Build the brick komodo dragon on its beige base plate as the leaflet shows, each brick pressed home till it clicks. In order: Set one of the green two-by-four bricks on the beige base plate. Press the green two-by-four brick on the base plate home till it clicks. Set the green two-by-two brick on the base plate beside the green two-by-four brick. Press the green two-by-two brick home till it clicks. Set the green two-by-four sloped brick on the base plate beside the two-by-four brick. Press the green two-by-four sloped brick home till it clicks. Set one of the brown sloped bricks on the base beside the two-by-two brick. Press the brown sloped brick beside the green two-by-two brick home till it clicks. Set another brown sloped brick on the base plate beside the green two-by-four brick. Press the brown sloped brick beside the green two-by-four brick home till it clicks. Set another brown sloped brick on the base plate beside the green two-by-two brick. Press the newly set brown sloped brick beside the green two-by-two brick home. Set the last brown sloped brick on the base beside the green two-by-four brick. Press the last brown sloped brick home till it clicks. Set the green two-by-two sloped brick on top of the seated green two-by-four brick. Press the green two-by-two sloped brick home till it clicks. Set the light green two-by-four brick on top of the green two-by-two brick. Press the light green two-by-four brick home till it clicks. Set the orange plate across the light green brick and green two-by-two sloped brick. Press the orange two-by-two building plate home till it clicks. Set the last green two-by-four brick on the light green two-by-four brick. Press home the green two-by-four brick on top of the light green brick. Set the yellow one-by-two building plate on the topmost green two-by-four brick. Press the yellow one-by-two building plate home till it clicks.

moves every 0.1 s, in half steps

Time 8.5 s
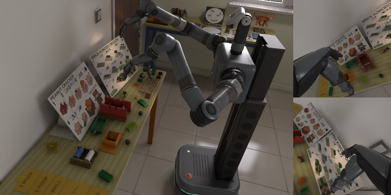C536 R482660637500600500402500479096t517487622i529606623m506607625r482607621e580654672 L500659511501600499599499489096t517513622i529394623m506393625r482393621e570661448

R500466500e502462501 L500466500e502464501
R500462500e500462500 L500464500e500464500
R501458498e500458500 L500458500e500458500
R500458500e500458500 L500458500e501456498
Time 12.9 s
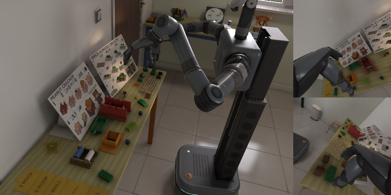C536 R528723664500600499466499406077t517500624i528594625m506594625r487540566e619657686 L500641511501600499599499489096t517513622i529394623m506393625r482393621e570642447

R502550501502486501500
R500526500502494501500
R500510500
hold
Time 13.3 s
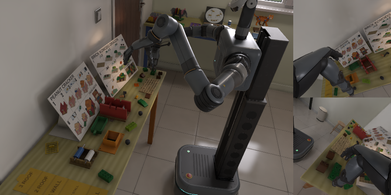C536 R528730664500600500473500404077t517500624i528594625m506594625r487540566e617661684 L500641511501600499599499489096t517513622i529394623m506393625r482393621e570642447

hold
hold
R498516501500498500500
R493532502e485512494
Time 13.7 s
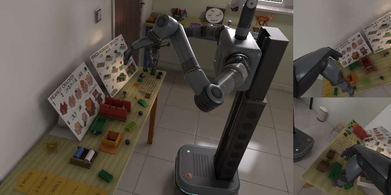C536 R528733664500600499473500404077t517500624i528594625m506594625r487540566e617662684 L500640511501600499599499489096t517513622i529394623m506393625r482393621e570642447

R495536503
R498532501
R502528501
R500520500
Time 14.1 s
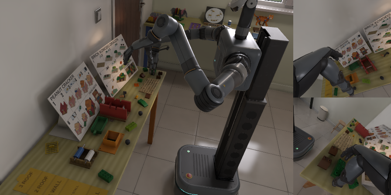C536 R528739664500600500473500404077t517500624i528594625m506594625r487540566e615665683 L500641511501600499599499489096t517513622i529394623m506393625r482393621e570642447

R500514500
R500508500
hold
hold
Rt500501500i500498500m500497500
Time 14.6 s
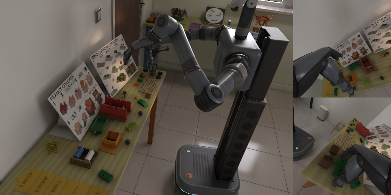C536 R528741664500600500473500404077t517500624i528594625m506594625r487540566e614666682 L500641511501600499599499489096t517513622i529394623m506393625r482393621e570642447

Rt500503500i500496500m500495500
Ri500496500m500495500
Rt500503500i500496500m500495500
Rt500503500i500496500m500495500
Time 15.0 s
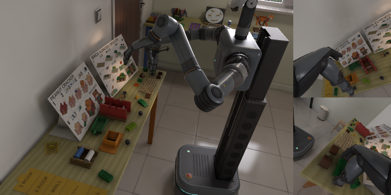C536 R528741664500600500473500404068t517503624i527589625m506587625r487540566e614666682 L500641511501600499599499489096t517513622i529394623m506393625r482393621e570642447

Ri500496500m500495500
Rt499503500i500495500m500495500
Ri500495500m500495500
Rt500499500i500495500m500499500
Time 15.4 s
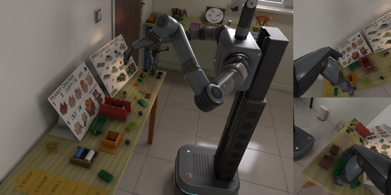C536 R528741664500600500473500404061t517505624i527583625m506583625r487540566e614666682 L500641511501600499599499489096t517513622i529394623m506393625r482393621e570642447

Rt500498500i500495500m500501500
Rt500504500i500499500m500497500
Rt501518499i500495499m500492498r500501498
Rt502529497i499489499m500487497r500500497
Rt502530497i499487499m500486497r500500497
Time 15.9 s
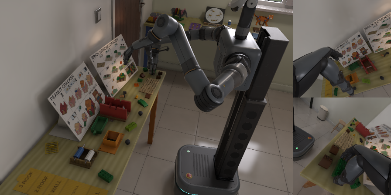C536 R528741664500600500473500404058t517507624i527582625m506582624r487541564e614666682 L500641511501600499599499489096t517513622i529394623m506393625r482393621e570642447

Rt502530496i499484498m500484497r500500497
Rr500500497
Rr500500497
Rm500484496r500500497
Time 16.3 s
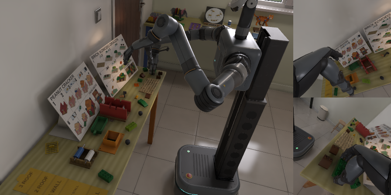C536 R528741664500600500473500404058t517507624i527581625m506581625r487540561e614666682 L500641511501600499599499489096t517513622i529394623m506393625r482393621e570642447

hold
R500498500r500501498
R500484500
R500468494
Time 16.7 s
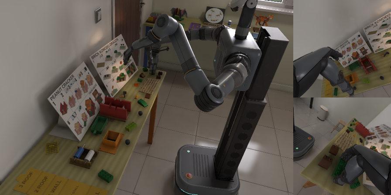C536 R527739664500600500473500404058t517507624i527581625m506581625r487541558e615666682 L500641511501600499599499489096t517513622i529394623m506393625r482393621e570642447

R497456470r500501499
R492450443
R489458424500502500500
R489472411
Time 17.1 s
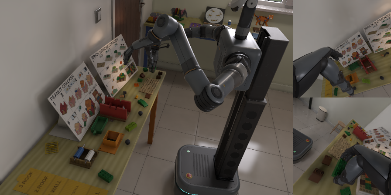C536 R526730654500600500473500404058t517507624i527581625m506581625r487542557e615662684 L500640511501600499599499489096t517513622i529394623m506393625r482393621e570642447

R486484406500502500500
R486488406
R486494406500502500500e474510490
R488500409
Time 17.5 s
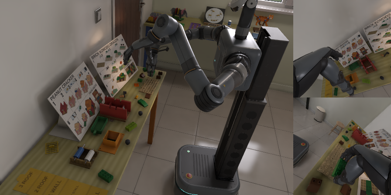C536 R523727633500600500471501404058t517507624i527581625m506581625r487542557e610665682 L500640511501600499599499489096t517513622i529394623m506393625r482393621e570642447

R490514416500502500500
R490526428
R494530457
R498528485
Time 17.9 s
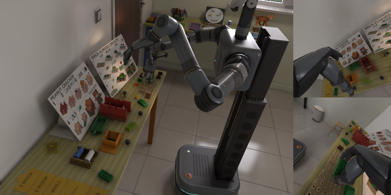C536 R521732618501600501471501404058t517507624i527581625m506581625r487542557e605670678 L500641511501600499599499489096t517513622i529394623m506393625r482393621e570642447

R501518498
hold
hold
hold
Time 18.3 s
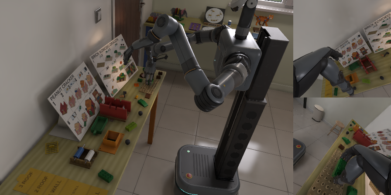C536 R521734618500600500471501404058t517507624i527581625m506581625r487542557e605672677 L500640511501600499599499489096t517513622i529394623m506393625r482393621e570642447

R499506502502500501500
R498514501502500499500
R498514499
R500510500
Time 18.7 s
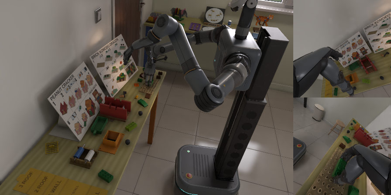C536 R521736618501600501471502404058t517507624i527581625m506581625r487542557e604672676 L500641511501600499599499489096t517513622i529394623m506393625r482393621e570642447

R500512500
R500512500
R500508500
hold
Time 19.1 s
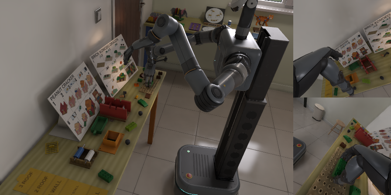C536 R521738618501600501471502404058t517507624i527581625m506581624r487542557e604673676 L501640511501600499599499489096t517513622i529394623m506393625r482393621e570642447

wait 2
R498502501
hold
R497502503500498500500
R498500501500502500500
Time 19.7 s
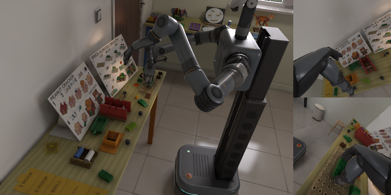C536 R520738618501600501471501404058t517507624i527581625m506581624r487542557e604673676 L500641511501600499599499489096t517513622i529394623m506393625r482393621e570642447

R499500498500506500500
R501500496500502500500
R505500497500496500500
R504500499500498500500
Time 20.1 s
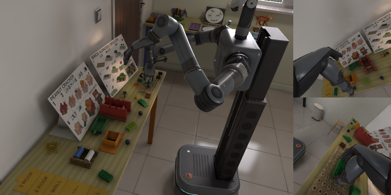C536 R520738618501600501470501404058t516507624i527581625m506581624r487542557e604673676 L500640511501600499599499489096t517513622i529394623m506393625r482393621e570642447

R503500503500504500500
R501502504
R497502503500498500500
hold
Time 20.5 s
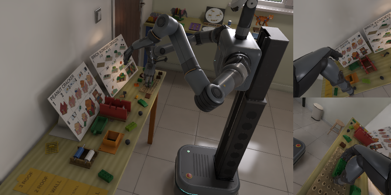C536 R521738618501600501470501405058t516507624i527581625m506581624r487542557e604673676 L501640511501600499599499489096t517513622i529394623m506393625r482393621e570642447

R499502498
R501506498
R501510498
R501514498
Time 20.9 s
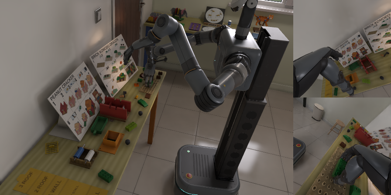C536 R520739618501600501470501405058t517506624i527580624m506580624r487542557e604674676 L501640511501600499599499489096t517513622i529394623m506393625r482393621e570642447

R500518500
R500522500
R500524500
hold
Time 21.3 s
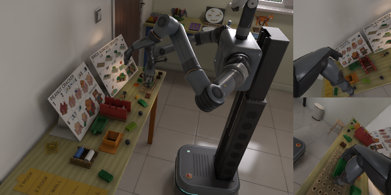C536 R520739618500600501470501405058t516505624i527579624m506579624r487542557e604674675 L501640510500600499599499489096t517513622i529394623m506393625r482393621e570642447

hold
R501516502
R501510502
R500506500
R500504500
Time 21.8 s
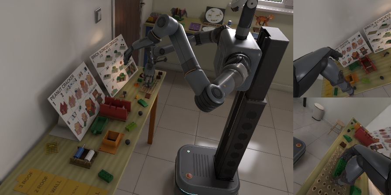C536 R520739618501600501470502405058t517505624i527580624m506579624r487542557e604674676 L501641510501600499599499489096t517513622i529394623m506393625r482393621e570642447

hold
R500504500
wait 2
R500502500
R500500500t501523498i499490499m500490498
Rt500508500i500496500m500496500
R500500500t500499500i500501500m500501500
Rt500499500i500501500
Rt500499500i500502500m500502500
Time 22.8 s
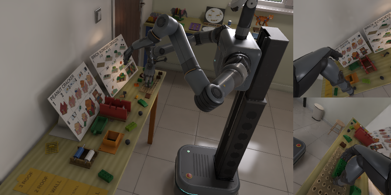C536 R520739618501600501470501405062t516503623i527582624m506582624r487542557e604674676 L500640511501600499599499489096t517513622i529394623m506393625r482393621e570642447

Rt500498500i500502500m500502500
Rt500496500i501506500m500506500r500499501
Ri501507500m500507500r500499505
Rt501500500m500506500r500499505
Rt501503500r500499506
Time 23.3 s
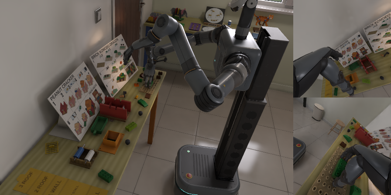C536 R520739618501600501470501405073t516500623i527589625m506589624r487541561e604674676 L500640511501600499599499489096t517513622i529394623m506393625r482393621e570642447

R500496500t500504500r500499505
R501484502
R501472504501500498500t500503500i500496500m500497500r500500502
R502470509498500493500t500508500i499491500m500491500
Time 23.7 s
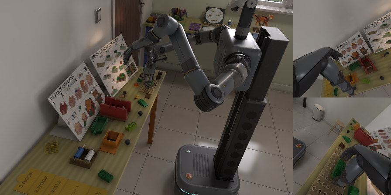C536 R521736618501600501470502405069t517503623i527588624m506589624r487540566e604672677 L500640511501600499599499489096t517513622i529394623m506393625r482393621e570642447

R501474511495502490500t500513500i499487500m500488500
R500482508494502486500t500512500i499488500m500488500
R499492504493500483500t500511500i499488500m500488500
Rt500510500i499488500m500488500
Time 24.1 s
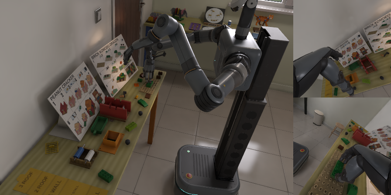C536 R521732620511599497470500405040t517517624i526573625m506574624r487540566e602671676 L500640511501600499599499489096t517513622i529394623m506393625r482393621e570642447

Rt500509500i499489500m500488500
R502498501t500510500i500495500m500495500
Rt500503500i500495500m500495500
R500500500t500504500i500495500m500495500
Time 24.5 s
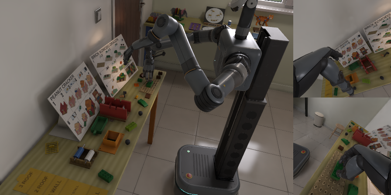C536 R521731620512599496470500405019t517528624i525563625m506564624r487540566e602671676 L500640511501600499599499489096t517513622i529394623m506393625r482393621e570642447

Rt500504500i500495500
Rt500505500i499494500m500495500
Rt500505500i499495500m500495500
Rt500505500i499494500m500495500
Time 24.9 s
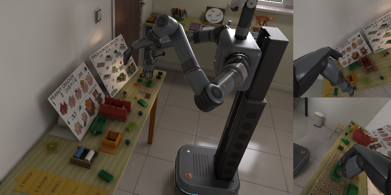C536 R521732620512599496470500405008t517532624i524556625m506557625r487540566e601671676 L500641511501600499599499489096t517513622i529394623m506393625r482393621e570642447

Rt500505500m500495500
Rt500505500m500496500
R500502500t500505500m500497500
R500508500t500505500
